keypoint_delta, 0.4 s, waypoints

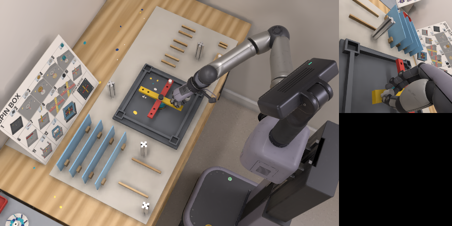R 132 1498 720, -2 100 2, -95 -1 -32, 7, tips 13 28 104, 20 48 106, 5 48 106, -8 35 49. Base. Camera 1608, 6 91 41, 100 -6 0

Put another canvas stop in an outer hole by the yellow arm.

R498510501495500498507500502t500506499i498496499m501497499r500500500 B500500500
